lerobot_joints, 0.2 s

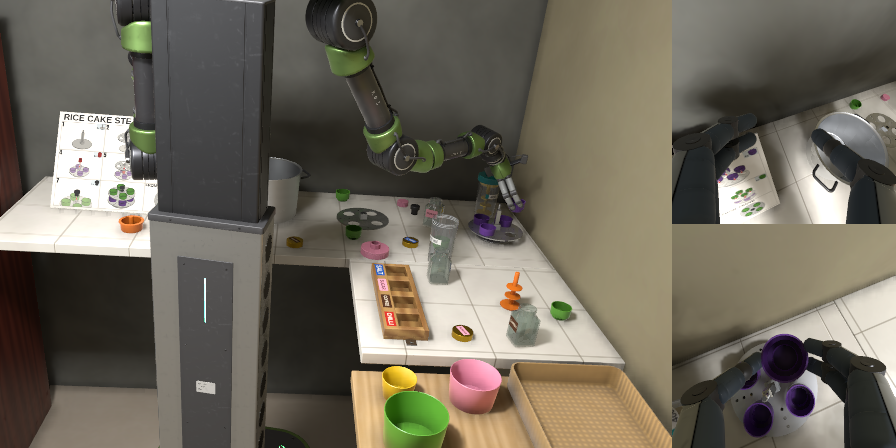R joints 48 25 70 6 -46 126, 494 -751 1039, -9 -54 -84, -99 15 1, 41, tips 0 -29 145, 12 29 146, -12 29 146. L joints 24 -4 138 66 -108 69, 486 219 1247, 73 -21 -65, -27 -96 0, 60, tips 0 39 145, 12 -38 147, -12 -38 146. Torso joints 817. Base. Camera -1318 -378 1708, 91 8 -41, 13 -99 8
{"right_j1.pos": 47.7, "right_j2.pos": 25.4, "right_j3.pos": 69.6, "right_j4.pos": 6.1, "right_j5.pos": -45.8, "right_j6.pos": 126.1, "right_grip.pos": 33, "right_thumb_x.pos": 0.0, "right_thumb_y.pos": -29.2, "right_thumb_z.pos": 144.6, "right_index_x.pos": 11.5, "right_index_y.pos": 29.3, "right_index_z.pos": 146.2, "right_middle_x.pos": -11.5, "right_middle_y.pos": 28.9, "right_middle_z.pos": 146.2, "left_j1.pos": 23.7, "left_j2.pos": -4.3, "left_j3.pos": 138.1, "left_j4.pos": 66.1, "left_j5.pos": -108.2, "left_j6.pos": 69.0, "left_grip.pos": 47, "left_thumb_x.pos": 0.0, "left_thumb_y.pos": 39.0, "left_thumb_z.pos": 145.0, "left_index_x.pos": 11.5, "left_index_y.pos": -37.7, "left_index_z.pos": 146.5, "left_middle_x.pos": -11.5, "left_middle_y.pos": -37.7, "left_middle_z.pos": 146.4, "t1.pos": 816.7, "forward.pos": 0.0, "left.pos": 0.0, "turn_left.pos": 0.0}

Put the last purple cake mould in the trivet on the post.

{"right_j1.pos": 48.0, "right_j2.pos": 27.3, "right_j3.pos": 60.2, "right_j4.pos": 8.3, "right_j5.pos": -39.4, "right_j6.pos": 124.5, "right_grip.pos": 21, "right_thumb_x.pos": 0.0, "right_thumb_y.pos": -20.3, "right_thumb_z.pos": 142.5, "right_index_x.pos": 11.5, "right_index_y.pos": 20.7, "right_index_z.pos": 144.4, "right_middle_x.pos": -11.5, "right_middle_y.pos": 20.3, "right_middle_z.pos": 144.3, "left_j1.pos": 23.7, "left_j2.pos": -4.3, "left_j3.pos": 138.1, "left_j4.pos": 66.0, "left_j5.pos": -108.2, "left_j6.pos": 69.0, "left_grip.pos": 48, "left_thumb_x.pos": 0.0, "left_thumb_y.pos": 39.3, "left_thumb_z.pos": 145.1, "left_index_x.pos": 11.5, "left_index_y.pos": -38.0, "left_index_z.pos": 146.6, "left_middle_x.pos": -11.5, "left_middle_y.pos": -38.0, "left_middle_z.pos": 146.4, "t1.pos": 816.7, "forward.pos": 0.1, "left.pos": -0.1, "turn_left.pos": 0.0}
